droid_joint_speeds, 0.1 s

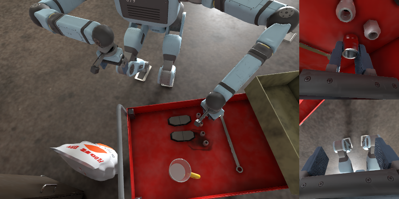R joints 94 15 -83 91 94 -98 77, 569 9 935, 0 0 -100, 0 -100 0, 94. L joints 104 58 -124 92 95 -77 -9, 586 484 743, -13 11 -99, -64 -77 0, 28. Torso joints 105. Camera 963 326 1511, -43 -18 -89, -30 95 -5

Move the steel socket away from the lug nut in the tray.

[0.01, 0.02, 0.01, 0.04, 0.00, 0.00, 0.02, 0.00, 0.23, 0.10, 0.11, 0.13, 0.04, -0.29, 0.02, 1.00, 0.000]
